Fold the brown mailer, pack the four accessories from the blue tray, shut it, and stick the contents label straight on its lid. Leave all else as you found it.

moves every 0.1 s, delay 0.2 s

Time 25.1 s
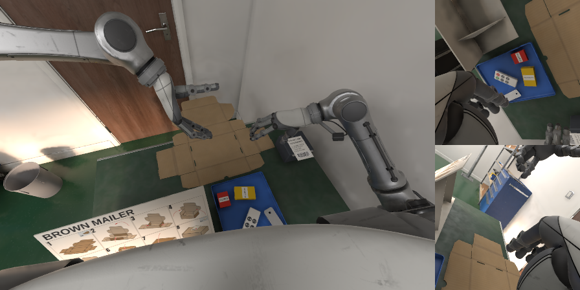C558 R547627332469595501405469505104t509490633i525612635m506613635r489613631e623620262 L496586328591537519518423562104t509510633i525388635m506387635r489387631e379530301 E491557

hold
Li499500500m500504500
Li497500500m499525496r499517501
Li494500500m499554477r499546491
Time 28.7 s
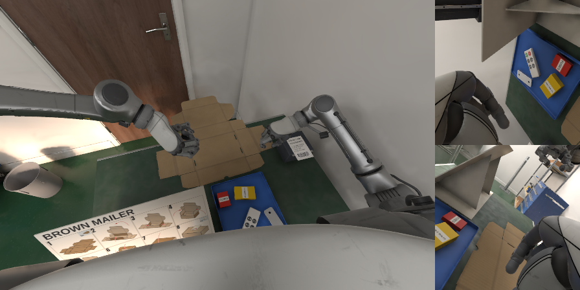C558 R554653341475597494406474477015t516527623i518571624m506547580r489543571e619620272 L483612322565559548457476587015t516473623i518429624m507453580r489457571e368544292 E491557

R501518502501497499500t501502500i500499500m500500501r500501500 L492516495488485499500t501498500i499500500m500499500r500499500
R501518501501498499500t500503499i500498499m501500500 L493516495488485500500t500497500i500502500m500500499
R500518500t500500501i500502501m500500501r500500501e491507501 L493516495488486500500t500500501i500498501m500500501r500500501
R499518499 L493517495487486499500
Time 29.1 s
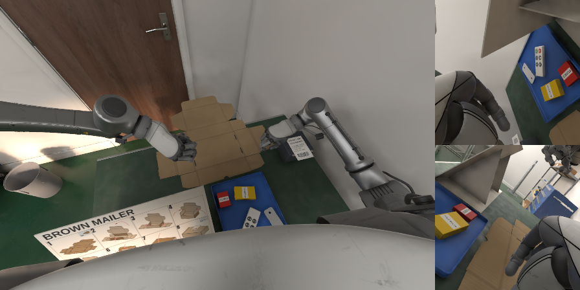C558 R555661342476597493407475472009t517532622i518567623m507547579r489543571e617621275 L480620321555567549439493579009t517468621i518433623m507453579r489457571e366548289 E491557

R498517499 L492517496487486499500
R499511499 L492516496488486499500
L492516496488485500500
R500500498 L492516496488485500500
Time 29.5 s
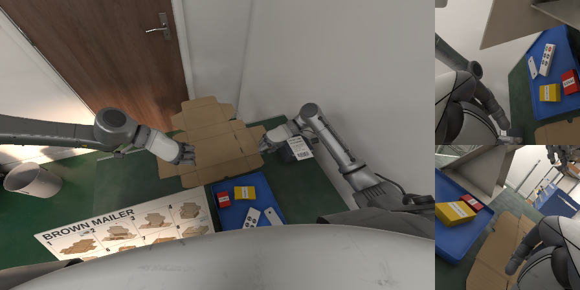C558 R555669343476597493407475471010t517532623i518569624m507547580r489544572e614623274 L476628319545577546423507564010t517468622i518431624m507453580r489456572e364553287 E491557

L492516496488486499500
R500499499 L492517496488486499500
L492517497488485500500
L492517497488485500500
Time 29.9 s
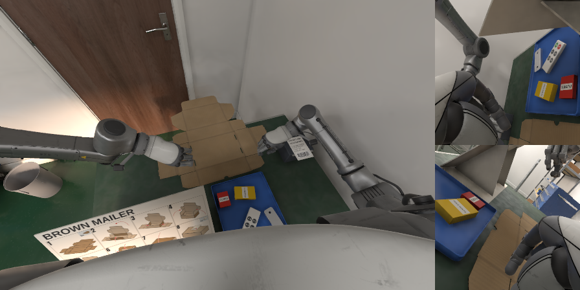C558 R555670342477597493407476471010t517532623i518569624m507547580r489543572e614624274 L473636318536584539412518543010t517468622i518431624m507453580r489456572e362557284 E491557

L492517496488486499500
L492516496488486499500
L492516497488486499500
L492517497488485500500
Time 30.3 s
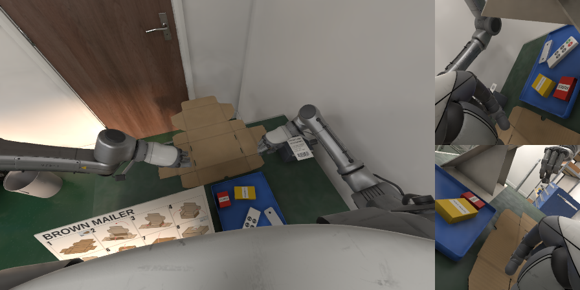C558 R555670343477597493407476471010t517532623i518569624m507547580r489543572e614624274 L469644316529591530405525518010t517468622i518431624m507453580r489456572e361562280 E491557

L492518497488485500500
L493521497488486500500
L493525497488486499500
L494535498490489499500
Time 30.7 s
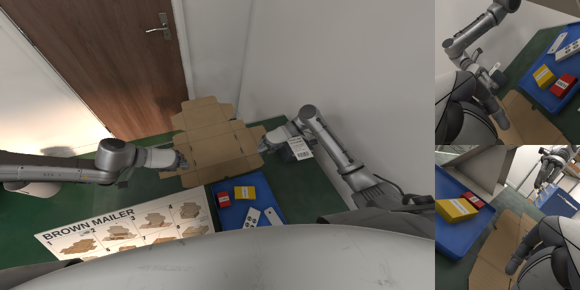C558 R555670343477597493407476471010t517532623i518569624m507547580r489543572e614624274 L465652315525595518404526492010t517468622i518431624m507453580r489456572e360567277 E491557

L497544498494492500500
L500533498
L501513499500499500500
L500501499
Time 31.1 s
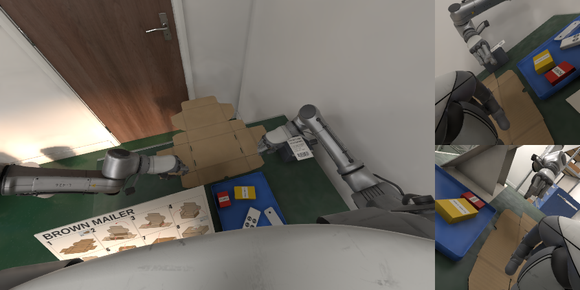C558 R555670343477597493407476471010t517532623i518569624m507547580r489543572e614624274 L463667314523597507407524472010t517468622i518431624m507453580r489456572e361579274 E491557

hold
hold
hold
hold
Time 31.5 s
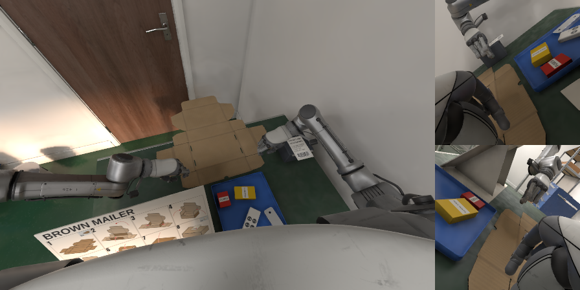C558 R555670343477597493407476471010t517532623i518569624m507547580r489543572e614624274 L463670314523597507407524472010t517468622i518431624m507453580r489456572e362582272 E491557

L500499499
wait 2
R498518500495500495500 L503518501494500501500
R497535501492499492500 L506535502489500502500
R497532501494499494500 L505531503491500502500
R498518500 L503517502
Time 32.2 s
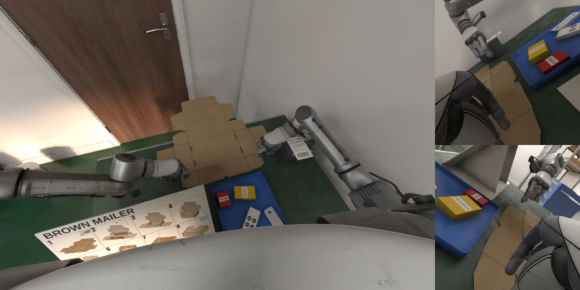C558 R554676343481597488406478472010t517532623i518569624m507547580r489543572e612624277 L464676315523597501407522470010t517468622i518431624m507453580r489456572e364583275 E491557

R499506497 L501506498
Rt500499500 L500502497
hold
hold
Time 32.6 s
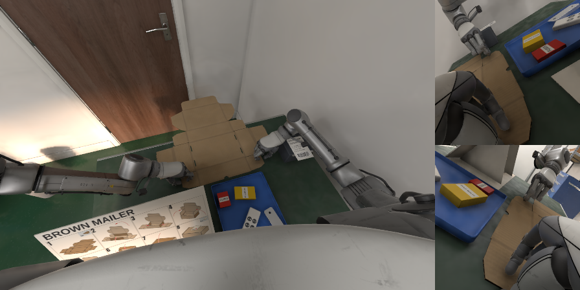C558 R554682343485598485406481472009t517532622i518569624m507547580r489543572e609625279 L465683315521598496407519469009t517467622i518431624m507453580r489456572e369586280 E491557

R495501497 L503500502
R490500496500501500500t500499501 L505499505t500502501
R490500496t500500501 L505499505t500501501
R493500497t500501501 L504499503
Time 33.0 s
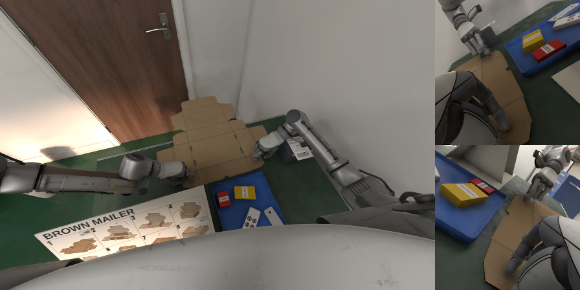C558 R553682343485598485406481473011t517531622i518569624m507547580r489543572e608625279 L465682315521598496407519469010t517468622i518431624m507453580r489456572e369586281 E491557

R495499497499500502500t501504501 L503497501500500499500
R497497498500500503500t501506501 L501495501502500498500t501496500
R498492498504500506500t501508500 L501491499507500498500t501494500
R498487496508500508500t502508499 L502486498511501498500t501493499
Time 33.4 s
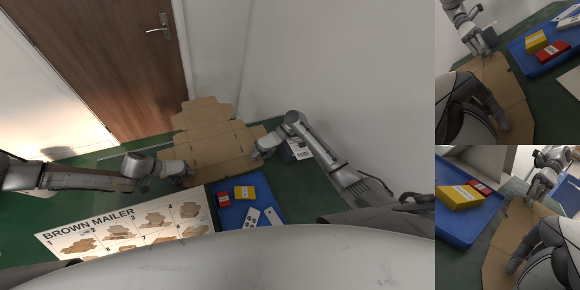C558 R551682342484598485405481474016t516526623i518569624m507547580r489543572e608626279 L466682316521598496407519469015t516473623i518431624m507453580r489456572e370586282 E491557

R494480495507500506500t502510498 L506480498509500499500t502491498
R490476494t502511497 L511476500t502490497
R485477495t502512496 L515476504t502488497
R480480493t503514496 L519479506t503486497
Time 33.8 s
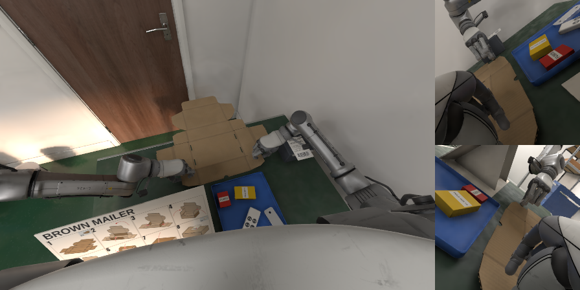C558 R550675342477597493407476472016t515526625i518569624m507547580r489543572e611626274 L467676317522597507407524471017t515475624i518431624m507453580r489456572e366588276 E491557

R476484492t503514496 L523483507500501499500t503485497
R473490490t503514497 L527488508t503484497
R472497489t502511499 L529496508t502486499
R473501489 L529501506t501494500
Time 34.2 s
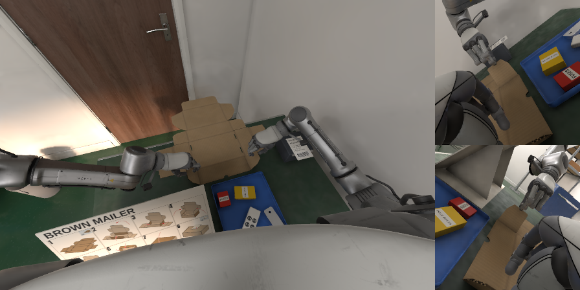C558 R542666340478597494407477472008t517534619i518569624m507547580r489543572e611626275 L475666320522597507407523471010t517468620i518431624m507453580r489456572e368582283 E491557

R474504489t499497503e484511497 L527503505t500502503
R475506489t498493504 L526506505t499506504
R476509490t498492504 L524508506t499507504
R479512492t498493504 L521512506501500499500t499507503
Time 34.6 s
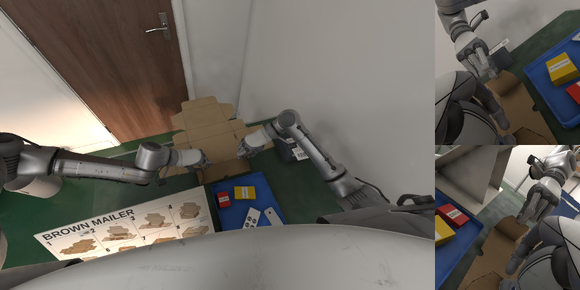C558 R531667336477597492407476472000t518541619i518569624m507547580r489543572e606629274 L486667322523597506407524472000t518458620i518431624m507453580r489456572e376584291 E491557

R484516494500500503500t499493503 L516516504502500497500t499506502
R489518496499500506500 L510519502502500495500t499505501
R494519497498500507500t499496500 L504519500502500494500t499504500
R499518498498500506500 L501518499503500493500
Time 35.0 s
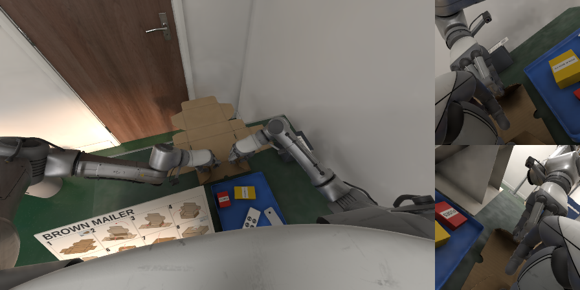C558 R523673333474596492408473472009t517533623i518569624m507547580r489543572e600633272 L495673325526596507408527472008t517466623i518431624m507453580r489456572e383592293 E491557

R501511499 L499511499t500503500
hold
Rt500499500 L500500500t500501500
hold
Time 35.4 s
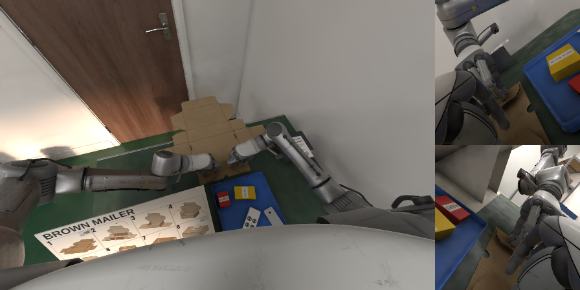C558 R522679333468594490410466472011t516531623i518569624m507547580r489543572e598634271 L496679325533594510410534473011t516469623i518431624m507453580r489456572e384604284 E491557

Rt500499500
R503486501501500498500 L497485499499500503500
R508464504502500493500 L491464499498500507500t500499500
R517453508503500492500e516487514 L481453496497500508500
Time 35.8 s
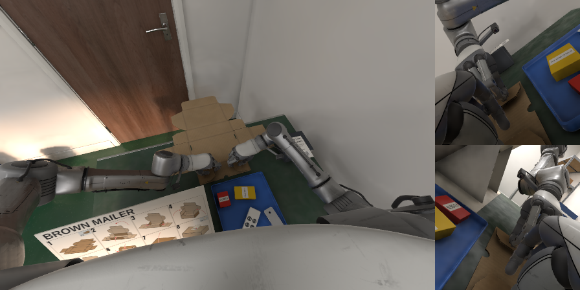C558 R522679333468594490410467472011t516531622i518569624m507547580r489543572e598634271 L495679325532594510410533473012t516470623i518431624m507453580r489456572e384604284 E491557

R527455511502500495500t500501500e518484514 L471455493498499505500
R528466521500501498500 L463466500499499502500
R524480535500502499500 L459480514499498501500
R517493547500504500500t500501500 L458493528499496501500
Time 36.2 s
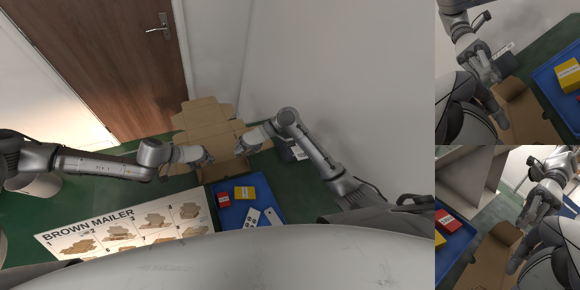C558 R531661337477597494407476472011t516531622i518569624m507547580r489543572e605629274 L485661324524597508408525471011t516469623i518431624m507453580r489456572e376583292 E491557

R512501553499505500500 L460501537500496500500
R509504554500505500500 L461504539500496500500
R508504553501505500500 L462504539500495500500
R507507552501506499500 L464507538500494500500
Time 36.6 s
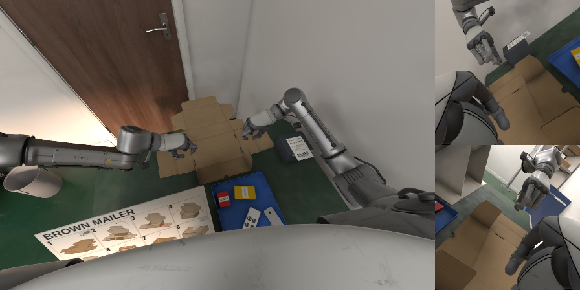C558 R538659358476597493406475478010t517532622i518569624m507547580r489543572e605623288 L468658337523597509409524466011t516469623i518431624m507453580r489456572e369572288 E491557

R504511551501507499500 L466511538500492500500
R500518548501510499500 L471519539500490501500
R496526545501513499500 L477527539500488501500
R494535536500512497500 L485534532499488501500
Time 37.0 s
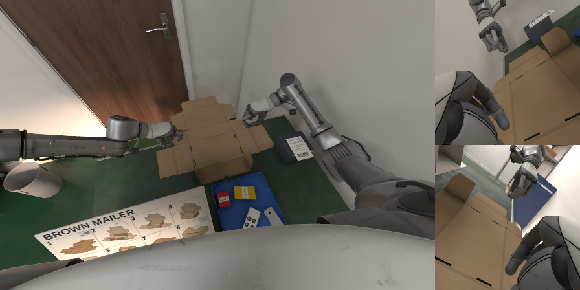C558 R541663381475597495404475486010t517532622i518569624m507547580r489543572e596616304 L453663354522597510413524457011t516469623i518431624m507453580r489456572e369571288 E491557

R493540523499509495500 L492540522496490502500
R494535511499506494500 L498535513496494503500
R496523503 L502523505
R498511499 L503511499500499501500
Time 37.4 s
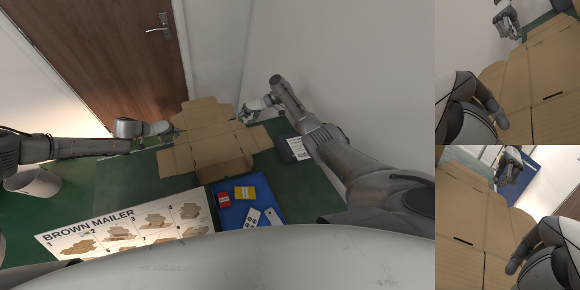C558 R539678394478598496402478502010t517532622i518569624m507547580r489543572e582611315 L447678367519598508420520443011t516469623i518431624m507453580r489456572e376581291 E491557

R499504497 L502503498
Lt500499500
hold
hold
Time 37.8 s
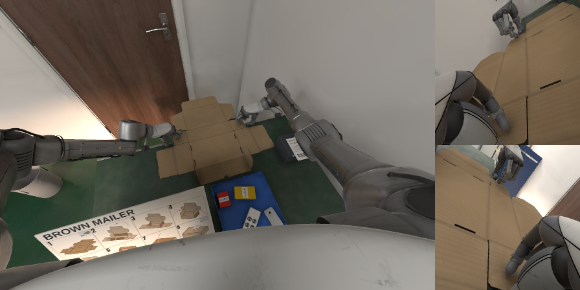C558 R538683396481598497402481503010t517532622i518569624m507547580r489543572e577609318 L447682368518598508421519442011t517469622i518431624m507453580r489456572e380585293 E491557

R496501496 L504501500
R492500495 L510501501
R491500495 L512501501
R493500496 L509500501
R495499496 L507499499t501496500
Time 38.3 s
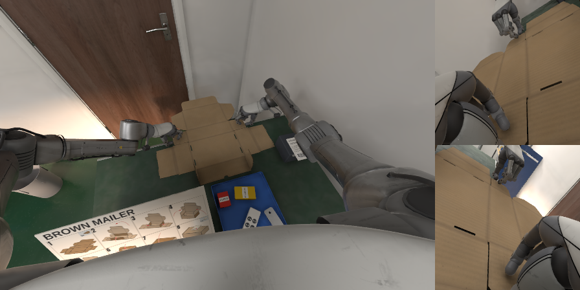C558 R536682395481598497402481503010t517531622i518569624m507547580r489543572e577610318 L449682369518598508421519442011t516469622i518431624m507453580r489456572e381586294 E491557

R497498496499500502500t501505500 L505498499501500498500t501493500
R498494497501500504500t501507500 L504494498503500497500t502491499
R498489497504500505500t501508499 L504489498506500498500t502490498
R496483496504500504500t502510498 L506482499506500499500t502489497
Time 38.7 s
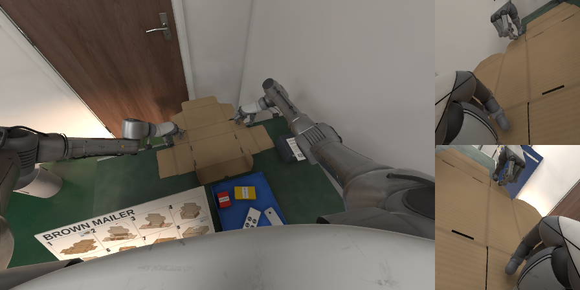C558 R535682395481598497402481503015t516526623i518569624m507547580r489543572e578611317 L450682369518598508421519442016t515474623i518431624m507453580r489456572e381585294 E491557

R491477494t502512497 L510477501t502488497
R485476493t502513496 L515475503t503487497
R481479492t503515496 L520477504t503486497
R476484491t503516496 L525482506t503484496
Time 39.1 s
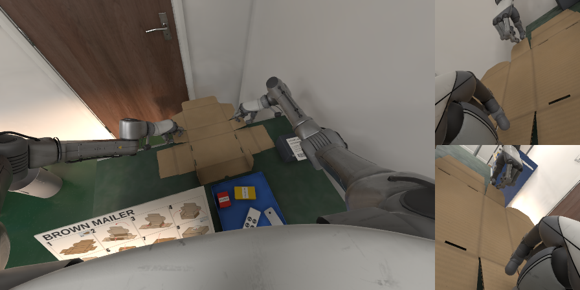C558 R534675394477597501403477502017t515525624i518569624m507547580r489543572e582614313 L451675369519597514421524444016t516474623i518431624m507453580r489456572e377585291 E491557

R475489491 L526487507
R474495491 L528493507
R474496491t500502500 L527496508
R473498489t500499501 L526498507t500501501
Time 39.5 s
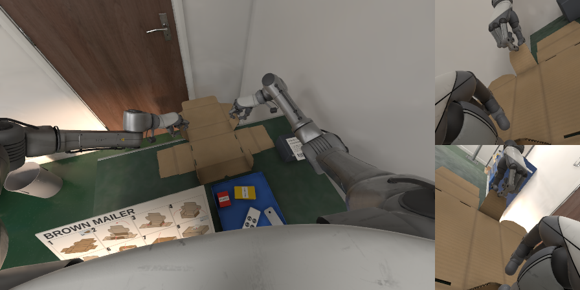C558 R526667392477597501403477502003t518539620i518569624m507547580r489543572e583616311 L460667372519597514421524444003t518461620i518431624m507453580r489456572e380580297 E491557

R474502489t500498501 L525501506t499503502
R476507490t499497501 L525506505t499504502
R478511492t499496501 L523511506t499504502
R482515493500500502500t499496501 L518516505501500498500t499504501
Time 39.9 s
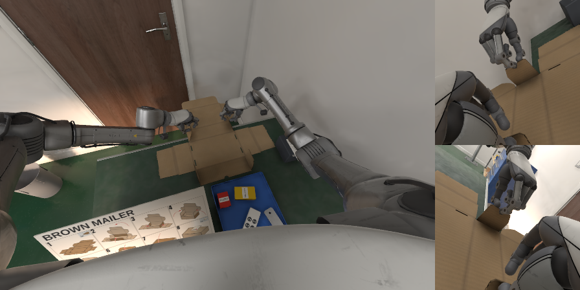C558 R514667388476597501403476502003t518538621i518569624m507547580r489543572e579619308 L471667375520597514421524444003t518461621i518431624m507453580r489456572e387581301 E491557

R488518495500500505500t499496501 L513518503503500496500t499504501
R494519497500501507500t499497501 L507519500504500495500t499504500
R498518497501500507500t499497501 L502519499505500495500
R500513498501500505500 L499514498504499496500t500503500
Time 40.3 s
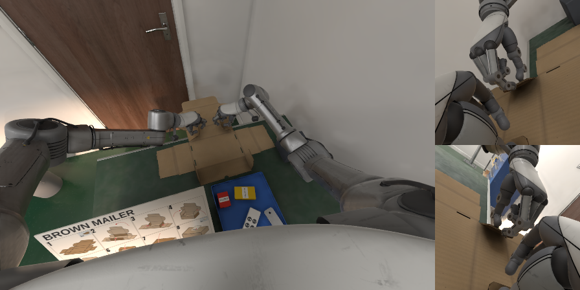C558 R506674385473596500404473502008t517534622i518569624m507547580r489543572e573622307 L479673377523596515422527444008t517466622i518431624m507453580r489456572e394590302 E491557

R500506499 L499506498
Rt500498500 L500501499
R500500499
hold
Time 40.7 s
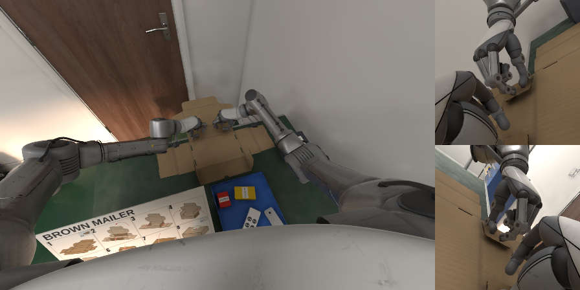C558 R506679385466594501406466502010t517532622i518569624m507547580r489543572e571623306 L480679378528594520424534445011t517469622i518431624m507453580r489456572e396600296 E491557

hold
R504486500500500497500 L497485498499501502500
R511464502500500492500 L493463497496501506500
R520452504500500492500t500499501 L483452494495500507500t500500501
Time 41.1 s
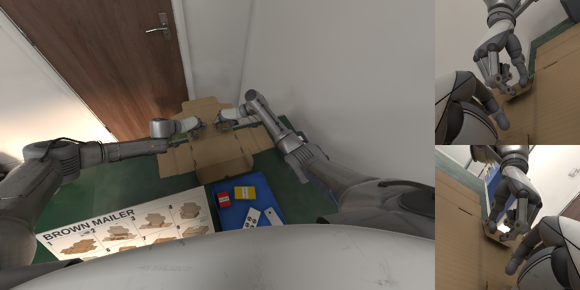C558 R506679385466594501406466502010t517531622i518569624m507547580r489543572e571623306 L480679377527594519423533445011t517469622i518431624m507453580r489456572e396601296 E491557

R530454506500500495500t500501500 L472454489496500505500t500499500
R540466506500501498500 L464465481498502502500
R548478503499503499500 L460478472499505500500
R551490499499504500500 L459490464499508500500
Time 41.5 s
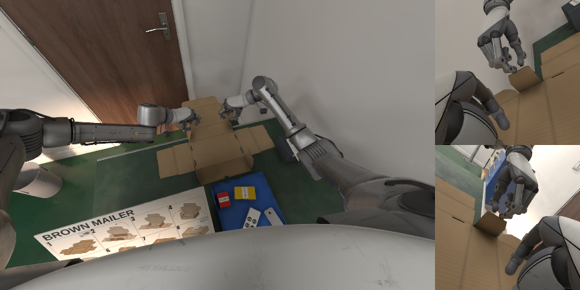C558 R516660388476597502403476503011t516531623i518569624m507547580r489543572e580620307 L471661374520597515421525444011t516469622i518431624m507453580r489456572e386579301 E491557

R552498497500504500500 L460497460499510500500
R551502495500505500500 L461501459499510500500
R552504494499507500500 L461504458499510500500e476491473
R547508495499510500500 L466508462499510500500
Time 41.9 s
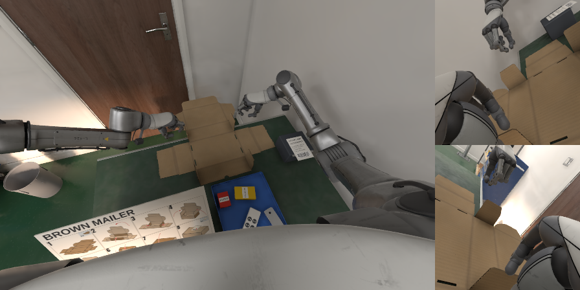C558 R539657388476597503403476509011t516531622i518569624m507547580r489543572e594617304 L454657359521597512415524454011t517469622i518431624m507453580r489456572e371569292 E491557

R539513495500515500500 L473514468499508500500
R529517495500518500500 L480518475499506500500
R522519496500519500500 L486519481499505500500
R518520496500520500500 L489519484499505500500
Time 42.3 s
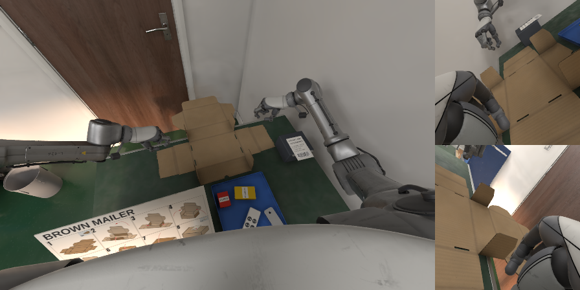C558 R557661386477597506407476527011t516531622i518569624m507547580r489543572e604619295 L440662344522597509410524464011t517469622i518431624m507453580r489456572e362567280 E491557

R517521496500520500500 L491521485498504500500
R513526497497517500500 L492526488495503500500
R509533498492512500500 L494532492491502501500
R504532499492506500500 L498530497492502502500
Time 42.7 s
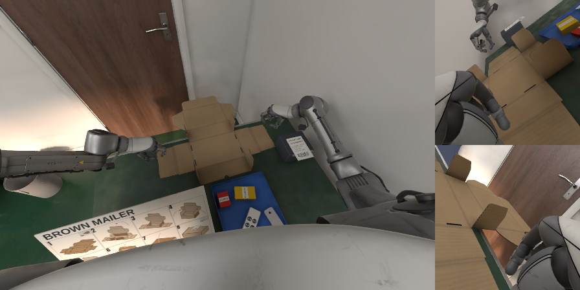C558 R566671385479597511418476552011t516531622i518569624m507547580r489543572e605625283 L436671338523597506408524470011t517469622i518431624m507453580r489456572e361571277 E491557

R500522500496501500500 L501521500495501502500
R499511499 L501511499
L500503498
hold
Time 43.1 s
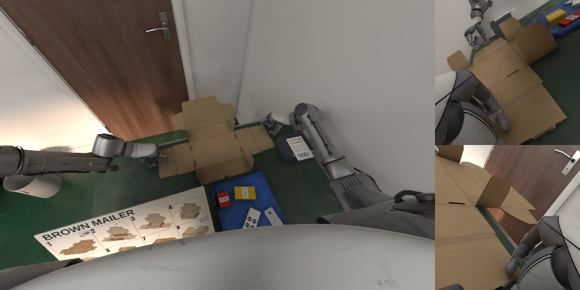C558 R567682384479598504422481560010t517531622i518569624m507547580r489543572e602627282 L435682336521598495407519470011t517469622i518431624m507453580r489456572e366577282 E491557

hold
R498501499500499500500
R495500498500495500500 L505500500
R491500496500491500500 L508500501
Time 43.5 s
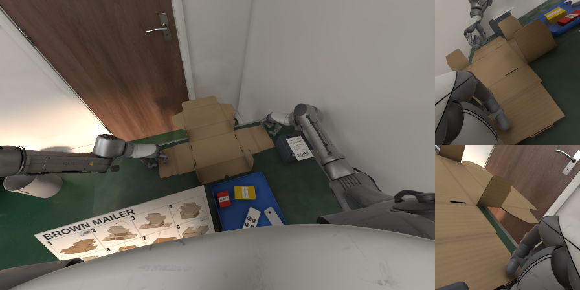C558 R567683385479598504422481560010t517532622i518569624m507547580r489543572e602627283 L435683336521598496407519470010t517468622i518431624m507453580r489456572e367577283 E491557

R492500496500492500500t500500501 L508500502t500500501
R494500497500495501500 L506499501t500499501
R495498497 L504498501501500498500
R496497497500499502500 L502496501t501495500
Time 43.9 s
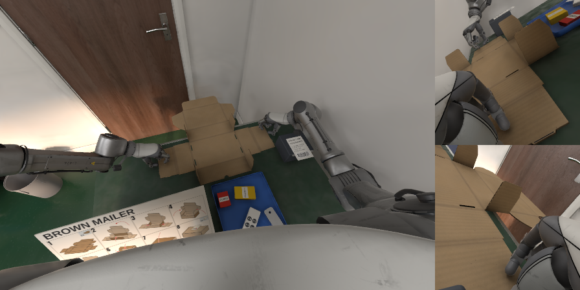C558 R565682384479598502417481552012t516530622i518569624m507547580r489543572e602626286 L437682337520598495407518469014t516472622i518431624m507453580r489456572e367577284 E491557

R498495498500500502500t501505500 L501495500501500498500t501493500
R501494500500503501500t501506499 L500494499t502491499
R507497502500509500500t501507499 L494497497t502490498
R512501503501513500500t501507498 L489501495
